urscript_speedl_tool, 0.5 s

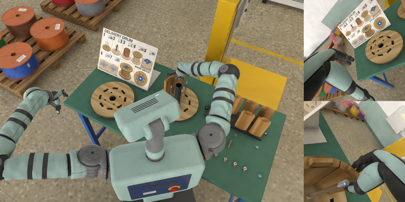R 154 1122 966, -2 100 0, 13 0 99, 27, tips 13 19 104, 18 59 105, 3 59 105. L -445 943 650, 0 100 0, -16 0 -99, 81, tips 13 10 103, 18 -89 104, 3 -90 105. Base. Camera 1289, -1 82 57, 100 1 0

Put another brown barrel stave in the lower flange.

speedl(in_tool([-0.007, -0.006, -0.102, 0.00, -0.04, 0.03]), a=5) # right
rq_move(152) # right
set_thumb([0.000, -0.008, 0.000]) # right
set_index([0.000, 0.007, 0.000]) # right
set_middle([0.000, 0.009, 0.000]) # right
speedl(in_tool([0.000, 0.000, 0.000, 0.00, 0.00, 0.00]), a=5) # left
rq_move(0) # left
set_thumb([0.000, 0.000, 0.000]) # left
set_index([0.000, 0.000, 0.000]) # left
set_middle([0.000, 0.000, 0.000]) # left
set_base([0.000, 0.000, 0.000])
